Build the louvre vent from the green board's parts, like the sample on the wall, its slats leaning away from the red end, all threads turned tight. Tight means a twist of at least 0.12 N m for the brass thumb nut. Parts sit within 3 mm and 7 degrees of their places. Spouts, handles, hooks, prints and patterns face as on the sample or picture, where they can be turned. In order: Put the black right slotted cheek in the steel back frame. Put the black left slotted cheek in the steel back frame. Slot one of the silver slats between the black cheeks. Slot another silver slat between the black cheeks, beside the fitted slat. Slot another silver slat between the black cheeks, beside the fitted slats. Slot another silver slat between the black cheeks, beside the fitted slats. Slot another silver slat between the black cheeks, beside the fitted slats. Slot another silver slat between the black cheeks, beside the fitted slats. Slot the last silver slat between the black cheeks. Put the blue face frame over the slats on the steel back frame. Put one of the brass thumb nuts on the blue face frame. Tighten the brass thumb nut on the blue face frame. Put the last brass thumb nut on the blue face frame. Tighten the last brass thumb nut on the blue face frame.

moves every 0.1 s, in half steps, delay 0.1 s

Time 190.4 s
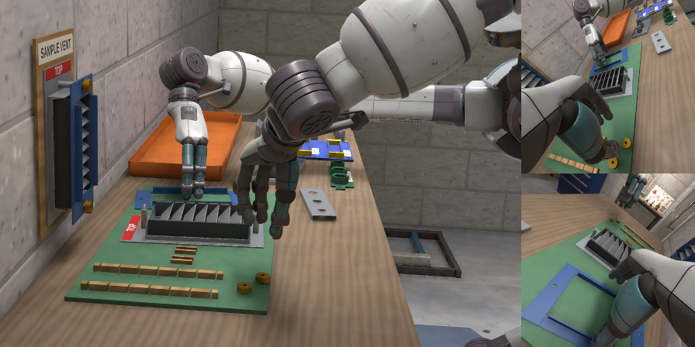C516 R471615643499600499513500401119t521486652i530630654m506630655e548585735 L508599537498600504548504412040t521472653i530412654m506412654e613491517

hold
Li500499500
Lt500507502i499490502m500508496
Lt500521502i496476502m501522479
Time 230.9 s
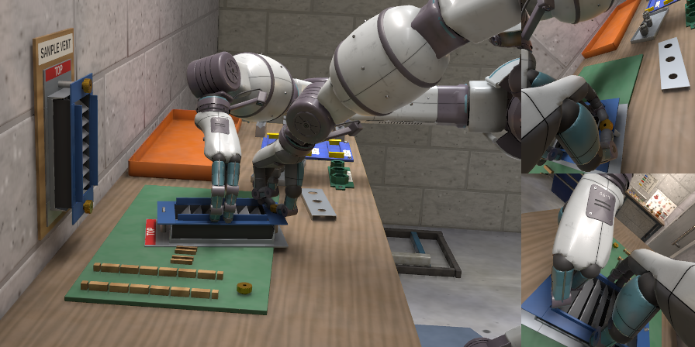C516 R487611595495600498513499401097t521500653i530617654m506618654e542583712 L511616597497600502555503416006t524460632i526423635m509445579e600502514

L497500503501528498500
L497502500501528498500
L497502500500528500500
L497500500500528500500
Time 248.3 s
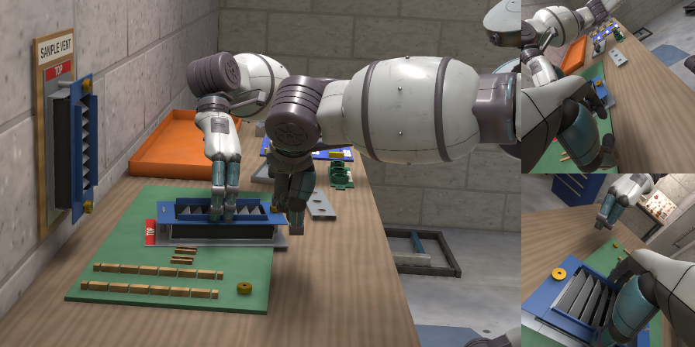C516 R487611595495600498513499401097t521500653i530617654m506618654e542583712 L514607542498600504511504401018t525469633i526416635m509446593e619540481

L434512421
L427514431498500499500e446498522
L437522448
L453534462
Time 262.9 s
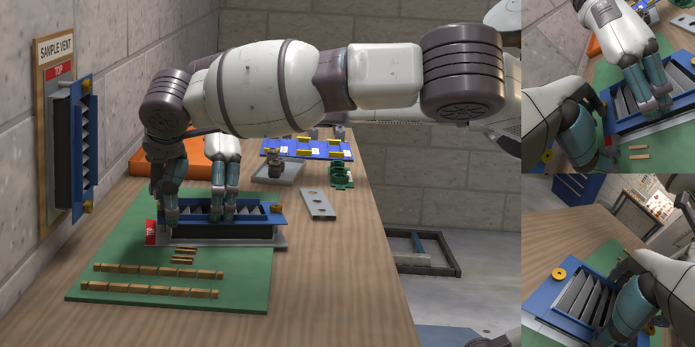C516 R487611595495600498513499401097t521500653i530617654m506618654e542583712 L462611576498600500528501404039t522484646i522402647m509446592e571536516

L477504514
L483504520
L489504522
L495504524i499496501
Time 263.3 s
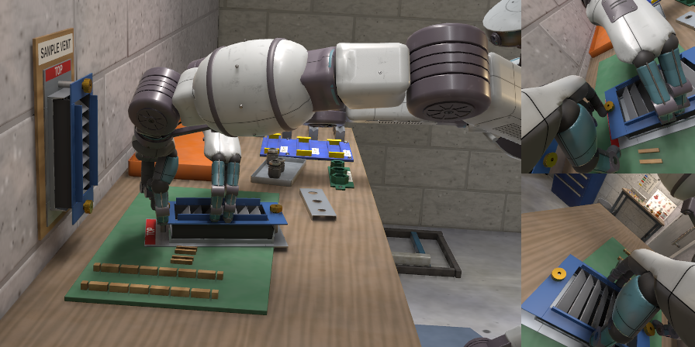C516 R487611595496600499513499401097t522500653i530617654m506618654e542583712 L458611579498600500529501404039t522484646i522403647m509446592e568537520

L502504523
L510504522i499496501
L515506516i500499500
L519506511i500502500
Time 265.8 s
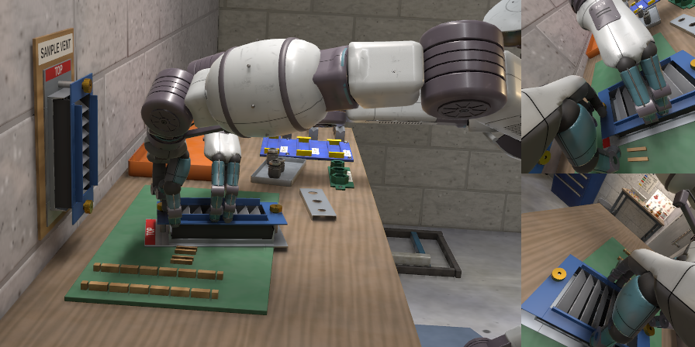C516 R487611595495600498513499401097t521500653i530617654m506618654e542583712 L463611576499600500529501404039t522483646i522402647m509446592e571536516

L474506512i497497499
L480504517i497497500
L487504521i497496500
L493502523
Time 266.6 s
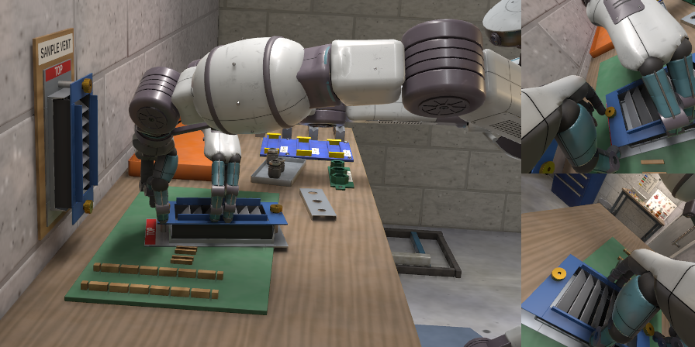C516 R487611595495600499513499401097t522500653i530617654m506618654e542583712 L459612583498600500530501405042t522484646i521396647m509446592e567535521

L518502507i498503500
L518504500i499504500
L518504495i499506500e514502481
L518504489
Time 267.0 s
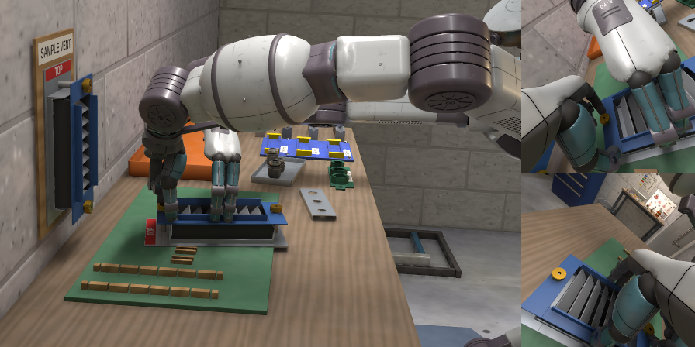C516 R487611595495600499513499401097t522500653i530617654m506618654e542583712 L464611585498600500530501404043t522484646i521395648m509446592e570534518

L514506483i499508499
L510504477i499509499
L505506473i500510499
L498506469
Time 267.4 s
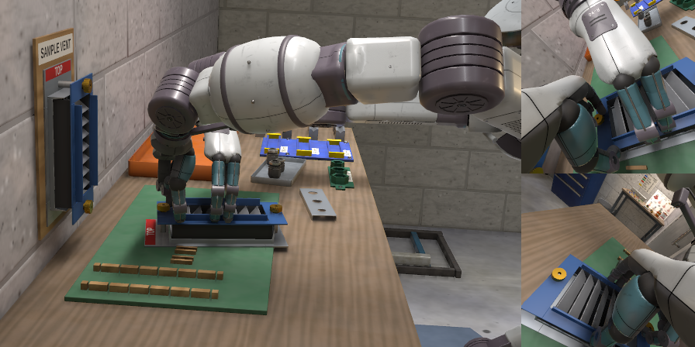C516 R487611595495600498513499401097t520501653i530617654m506618654e542583711 L467611581498600500529501404040t522484646i522401647m509446592e573534515

L489504467i499506499
L480504472i498502500
L476504482i499497500
R497524503 L473504492i499495500
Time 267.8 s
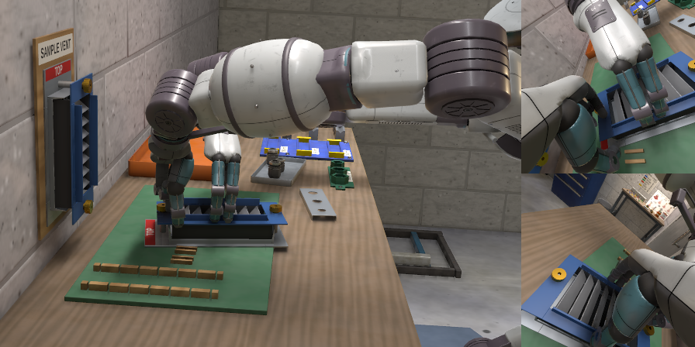C516 R487611595495600498513499401097t521500653i530617654m506618654e542583712 L465612576498600500529501404037t522484646i522406647m509446592e572535515

L470504501i499495500
R496522502 L471504509
L476504516
L483504522
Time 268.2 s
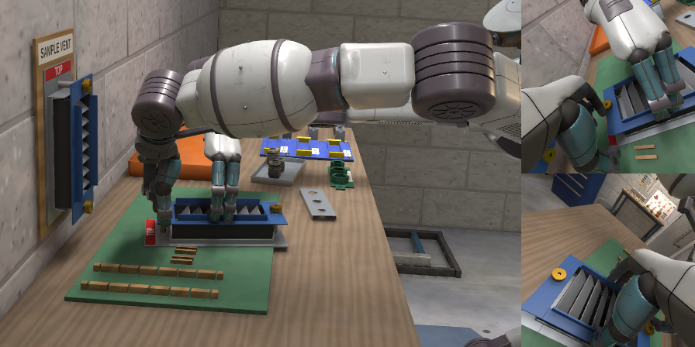C516 R487611595495600498513499401097t521500653i530617654m506618654e542583711 L459612577499600500530501404040t522484646i522401647m509446592e568537519

L490502526
L497502524i500498500
L504502522
L510504519
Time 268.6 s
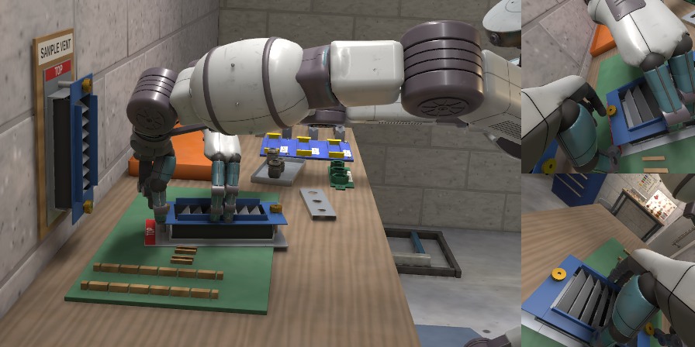C516 R487611595496600498513499401097t521500653i530617654m506618654e542583711 L458612582499600500530500404040t522484646i522400647m509446592e566536522

L515504516i500500501e505498491
L515504513
L511502509
L505502507i500501500
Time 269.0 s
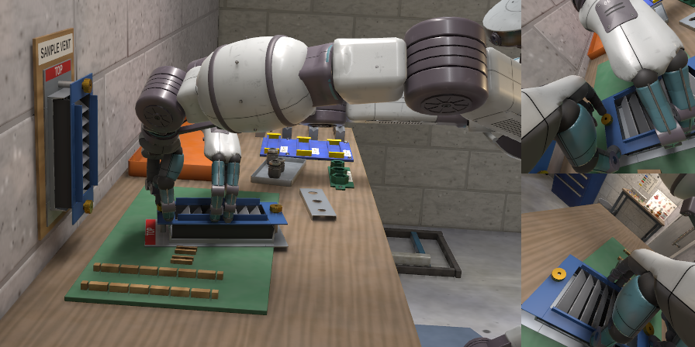C516 R487611595495600498513499401097t521500653i530617654m506618654e542583712 L461612586498600500530500404041t522484646i522399648m509446592e568534520

hold
Li500501499
hold
hold
L501502496
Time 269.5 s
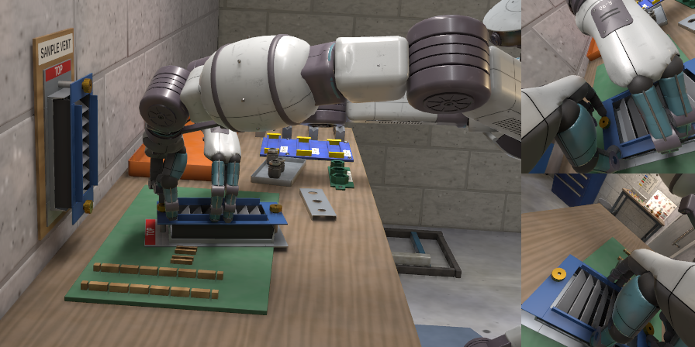C516 R487611595495600498513499401097t521500653i530617654m506618654e542583711 L462612586498600500529501404040t522484646i522400647m509446592e568534520

L506502487501502498500
L511504481
L514504483
L514504483i500504500
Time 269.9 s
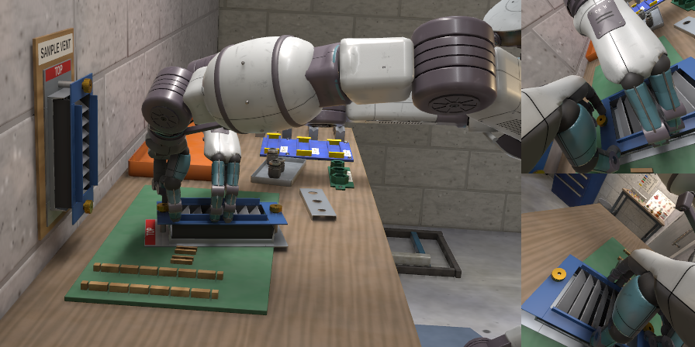C516 R487611595495600498513499401097t521500653i530617654m506618654e542583711 L465611584499600501528501404042t522484646i521397647m509446592e571534517

L511504481
L507506474498500499500i500505500
L501506472i500505500
L492506472i500504500
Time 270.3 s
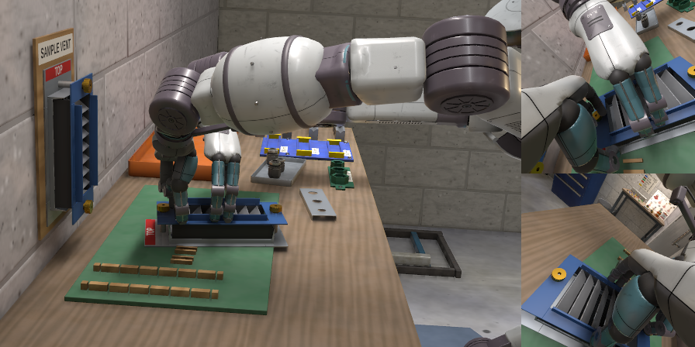C516 R487611595495600498513499401097t521500653i530617654m506618654e542583711 L467611579499600500528501404040t522484646i522401647m509446592e573534514

L483504474
L476504479i500499500
L471504488i500498500
L469504499
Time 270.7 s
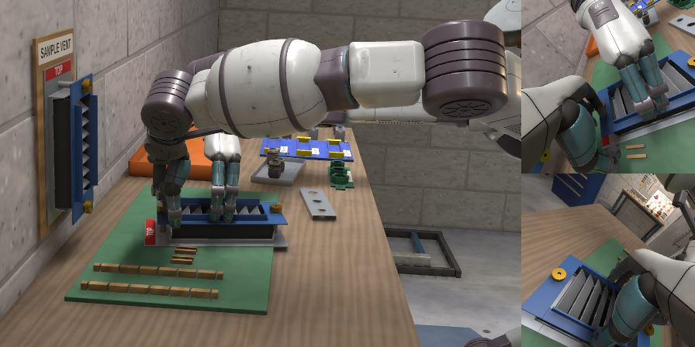C516 R487611595495600498513499401097t521500653i530617654m506618654e542583712 L463612575499600500528501404040t522484646i522401647m509446592e571536516

L469502508
L474504515i500499500
L480504520e484510515
L486502519e491506511
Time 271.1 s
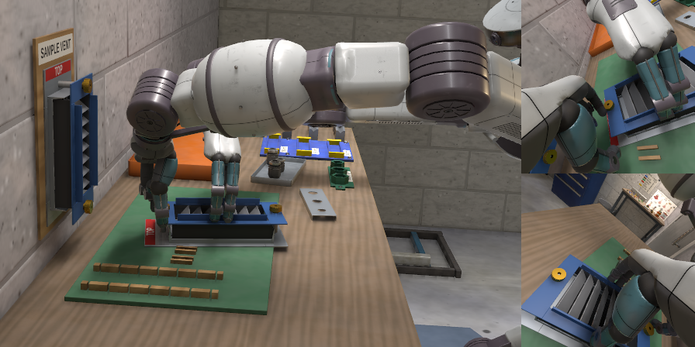C516 R487611595495600498513499401097t521500653i530617654m506618654e542583711 L458612578499600500528500404040t522484646i522401647m509446592e567537520

L487502512
L489502509
hold
hold
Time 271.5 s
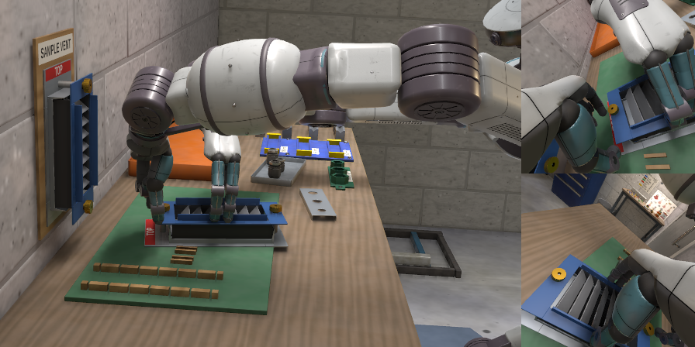C516 R487611595495600498513499401097t521500653i530617654m506618654e542583711 L457611580499600500528500404040t522484646i522400647m509446592e565537522

hold
L497496497
L496488499t501498497i501502497
L497484500t502495491i502505491
L497488500t502492488i502508488
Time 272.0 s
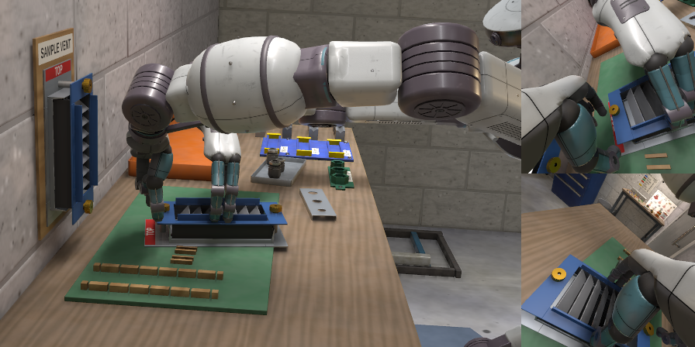C516 R487611595495600498513499401097t521500653i530617654m506618654e542583711 L457609580499600500528500404036t523481642i523403643m509446592e566536522

L497494503500498500500t501491491i502509492
L499500507500496500500t501490496i502509497
L499504513502494501500t501491499
L501504517502492501500i500505500
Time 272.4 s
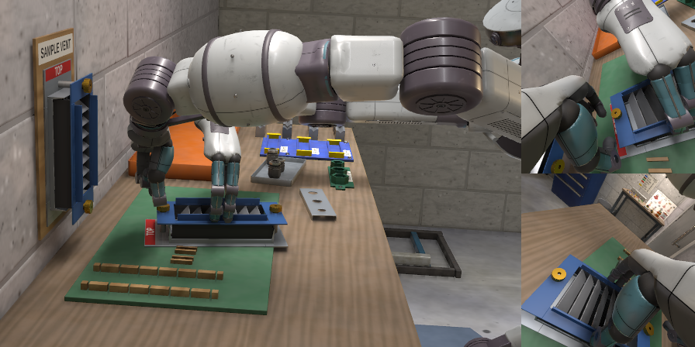C516 R487611595495600498513499401097t521500653i530617654m506618654e542583711 L457608582498600500531501405019t524469634i526414636m509446592e567535522

L501502520503490500500t500502501i500501499
L502502523503490500500t500504499i501505499m500500499
L502502523502490501500t499503499i500501500m500500501
L502502523502490501500t500497499
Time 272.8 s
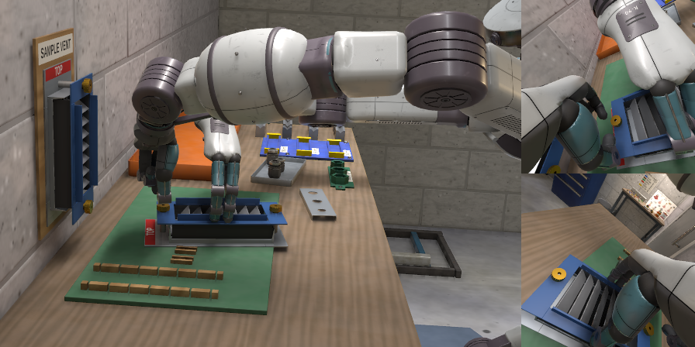C516 R487611595496600498513499401097t521500653i530617654m506618654e542583711 L458607587498600502538502408018t524471633i526418635m509446592e568532522

L501502520502492501500t500498500i499500500m500500501
L500504516500494500500t500497499i500503499m500500497
L499510510500496500500t500499500i500500501m499500500
L498516506500496500500i500501500
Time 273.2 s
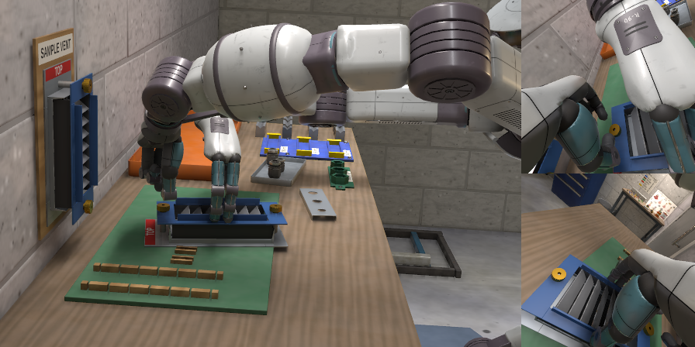C516 R487611595495600498513499401097t521500653i530617654m506618654e542583711 L459608590497600502542503409014t524467633i526419635m509446591e569530523

L497522500t500499500i500498500m500500502
L497524500t500499500e498516493
L498524499i500499500e497518492
L498524499e498510496
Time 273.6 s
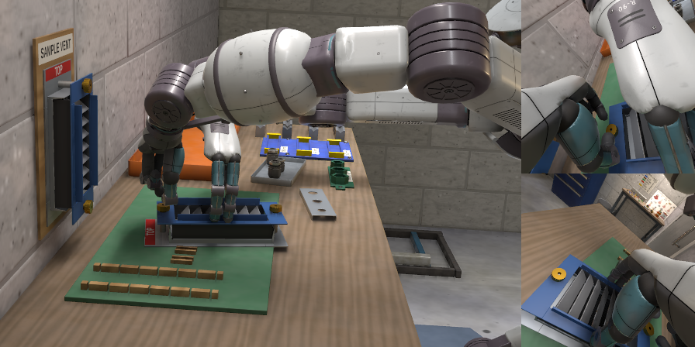C516 R487611595495600499513499401097t521500653i530617654m506618654e542583711 L459612590497600502544503410014t524466633i526418635m509446593e568532522

L497524500
L497524500
hold
L497506500
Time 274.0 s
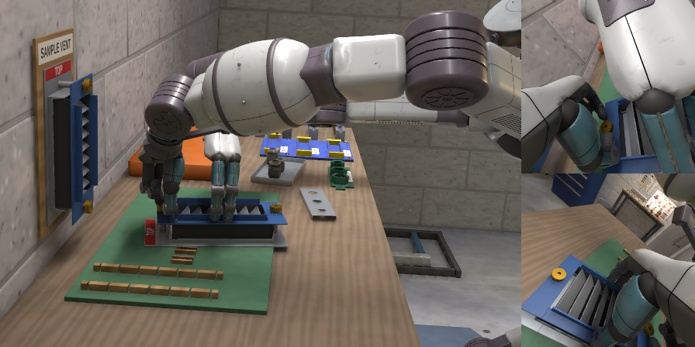C516 R487611595495600498513499401097t521500653i530617654m506618654e542583711 L459616591497600502543503410014t524466633i526418635m509446593e567533522

hold
hold
Lt500499500i500502500
Lt500495500i500505500
hold
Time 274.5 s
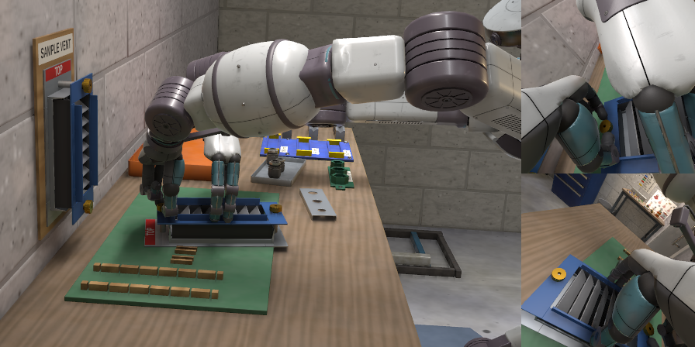C516 R487611595495600498513499401097t521500653i530617654m506618654e542583711 L459616591497600502543503410010t524464633i526421635m509446593e567533522

Li501505500
Lt500503500i500502500
Lt500497498i501506498m500500498
Lt501489495i502511494m500501496
L497504497t502483492i503515491
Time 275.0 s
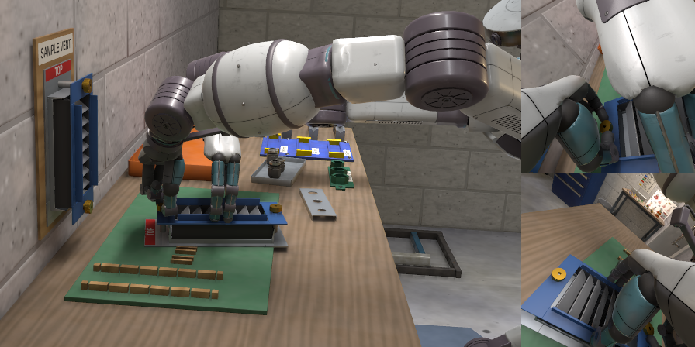C516 R487611595495600498513499401097t521500653i530617654m506618654e542583711 L459616591497600502543503410007t524462632i527424634m509446591e567533522

L497502497501502498500t502484493i503514492m500500496
L496502499503510500500t502484494i503516493m500500496
L496502499502520501500m500500496
L497502500500526500500m500500496
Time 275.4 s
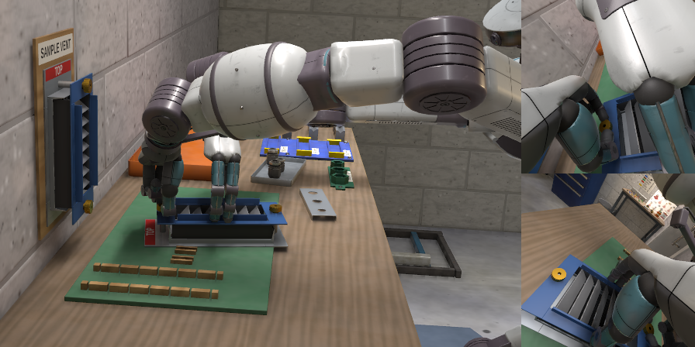C516 R487611595495600498513499401097t521500653i530617654m506618654e542583711 L459616591497600503534504406006t525461632i527424635m509446586e566536522

L497502500500526500500m500500496
L496502499501526498500
R499522502 L496502499501526498500m500500496
L496502499500526497500
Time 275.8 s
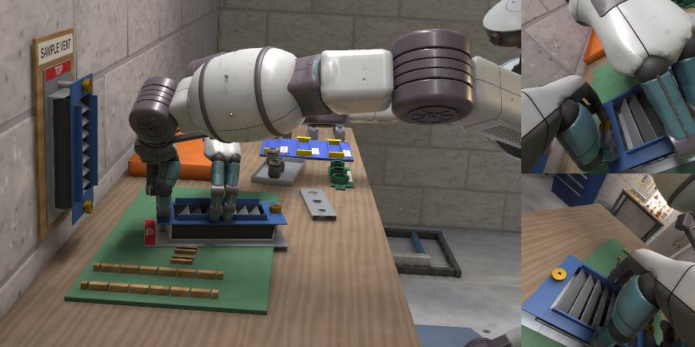C516 R487611595495600498513499401097t520500653i530617654m506618654e542583712 L459616591498600503518504402006t525461633i527425635m509446582e563540524

L496502502498526499500
L496502502500524500500t501484493m500498498
L496502499500524500500
L496502499500526500500e479524521
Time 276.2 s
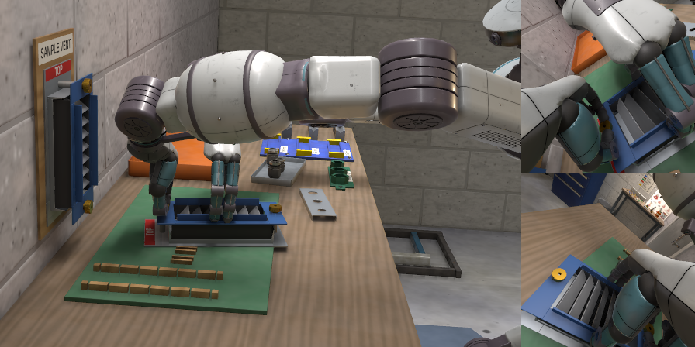C516 R487611595495600498513499401097t520500653i530617654m506618654e542583712 L459616591498600503497503400006t525461633i527425635m509444579e559544528

L497502500500526497500
L496502502500526497500e476542521
L496502502500524500500e479556509
L496502499500516500500
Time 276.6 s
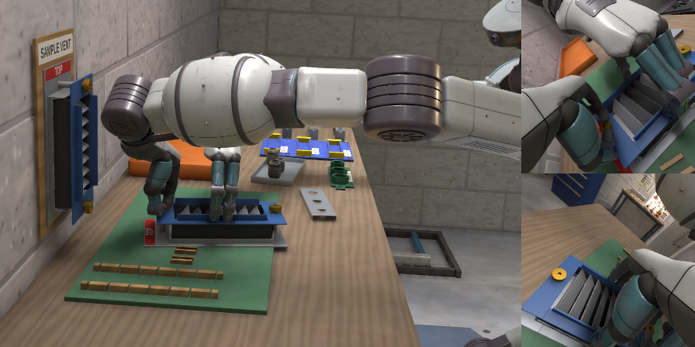C516 R487611595495600498513499401097t520500653i530617654m506618654e542583712 L459616591499600504481503402007t525461633i527425635m509444578e555552531

hold
hold
hold
Lt500492497i501508496
Lt500501500i500501500
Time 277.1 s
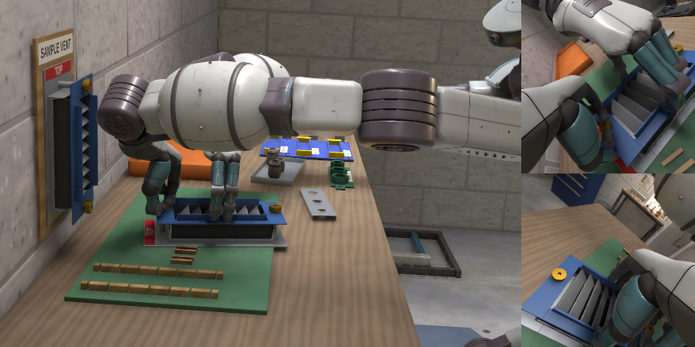C516 R487611595495600498513499401097t520500653i530617654m506618654e542583712 L459616591499600504479503402007t525462633i526424635m509444578e554553532

Li500499500
hold
Lt500500499
Lt500501500i500500499
Lt500504500i500497499
hold
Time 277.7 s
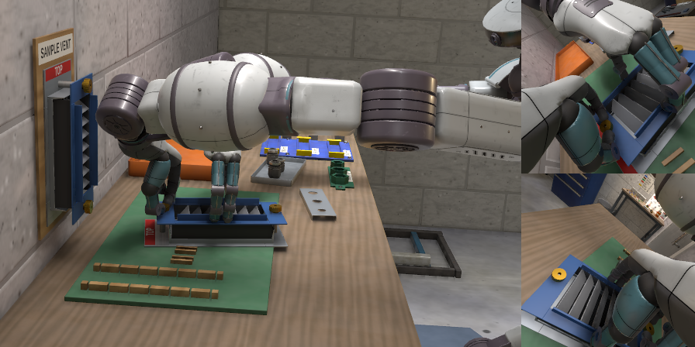C516 R487611595495600498513499401097t520500653i530617654m506618654e542583712 L459616591499600503479503402011t526465633i526421635m509444578e554553532

hold
Lt499499500i499498500m500501505
L497502500m500502509
L497498500m500502509
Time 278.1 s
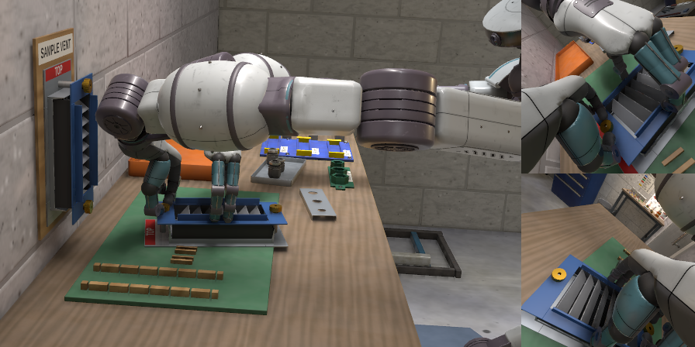C516 R487611595495600498513499401097t520500653i530617654m506618654e542583712 L459616591499600503479503402014t525466633i526418635m509446583e554553532

Lt499499500m500500508
Lm500499506
hold
hold
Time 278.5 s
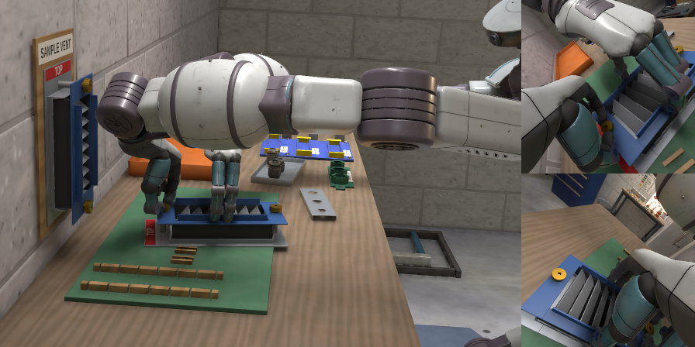C516 R487611595495600498513499401097t520500653i530617654m506618654e542583712 L459615591499600503479503402013t524465633i526418635m509446592e554553532

L497502497500494500500e505504488
L497502497500486500500
L498504499500476500500
L498504499500468500500
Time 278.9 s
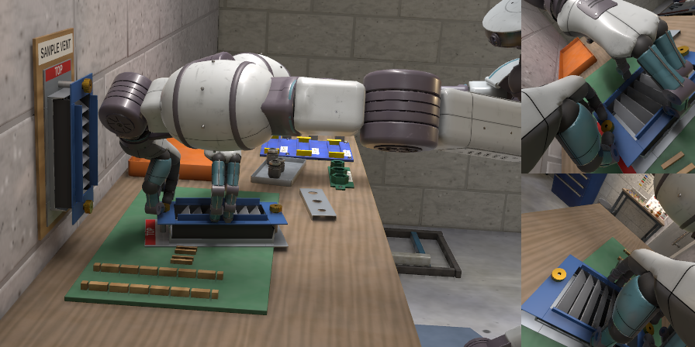C516 R487611595495600498513499401097t521500653i530617654m506618654e542583712 L459615591499600503492503400013t524465633i526418635m509445592e556553529

L498502499500464500500
L498504496501462498500
L497502497501460498500e527482466
L497504497500460500500
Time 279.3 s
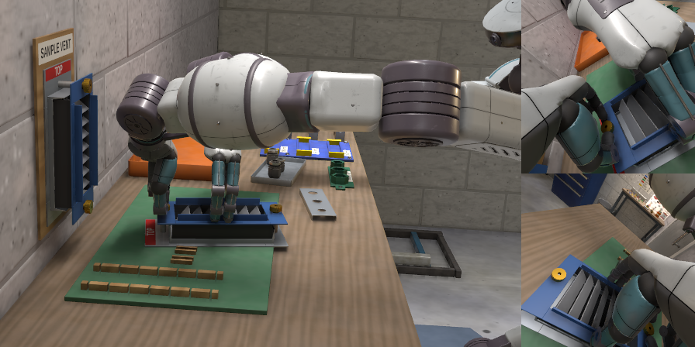C516 R487611595495600498513499401097t521500653i530617654m506618654e542583712 L459615591499600503521503402013t524465633i526418635m509445592e562548522

L498502499500464500500
L500504497500468500500
L497506497500474500500e517486483
L497508497500482500500
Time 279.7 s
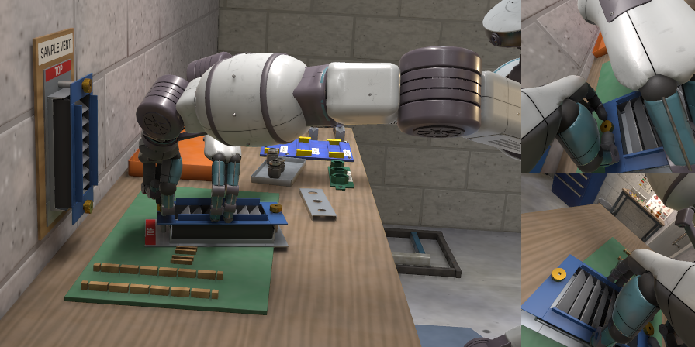C516 R487611595495600498513499401097t521500653i530617654m506618654e542583712 L459615590498600502540503408013t524465633i526418635m509445592e567543517

hold
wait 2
Lt500497500i500503500
L497502500500500500500t500496500i501505500
hold
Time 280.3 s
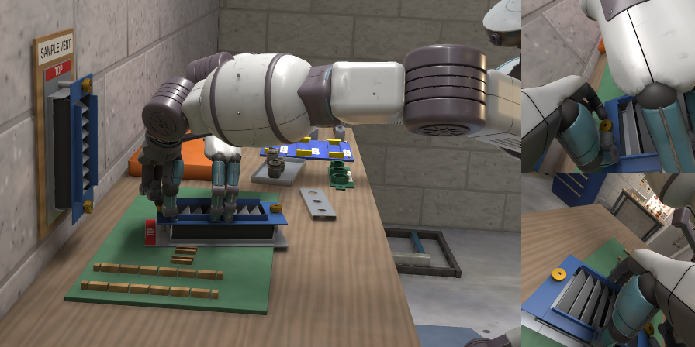C516 R487611595495600498513499401097t521500653i530617654m506618654e542583712 L459616590498600502543503410011t524464633i526419635m509445592e567543517

Lt500502500i501505500
L497504500t500499499i500503499
Lt501492497i501508496m500500497
L496504499t502484494i503513493m500501496
Lt502484493i503514492
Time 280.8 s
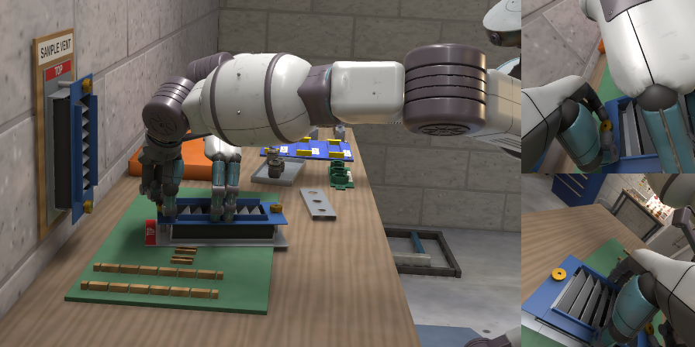C516 R487611595495600498513499401097t521500653i530617654m506618654e542583712 L459616590498600502544503410007t524462633i527424634m509446590e567543517

L497502500500506500500t502483493i503516493m500500496
L497502500500516500500m500500496
L497502500500522500500m500500496
L497504500500526500500i502516492m500500496
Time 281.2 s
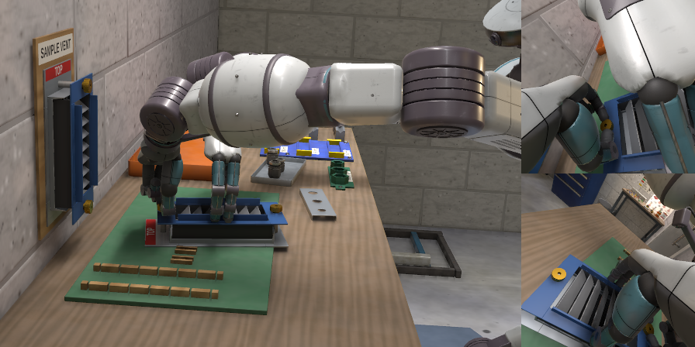C516 R487611595495600498513499401097t521500653i530617654m506618654e542583712 L458616590498600502537503407006t525461633i528424635m509446586e566545518

L497502500500522500500
L497504500500514500500m500500496
L497504500500510500500
L497502500500510497500m500499497
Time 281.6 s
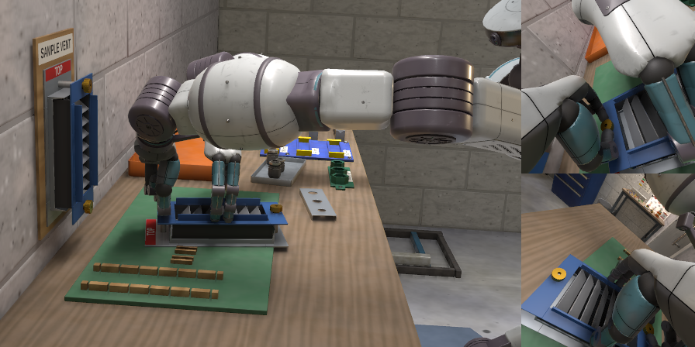C516 R487611595495600498513499401097t521500653i530617654m506618654e542583712 L458616591498600503523503403006t525461633i526424635m509446581e563547520

L497504500500510497500
L497504500500508500500
L498502499500512500500t500487494i502512494m500499499
L497502500500518500500t500488495
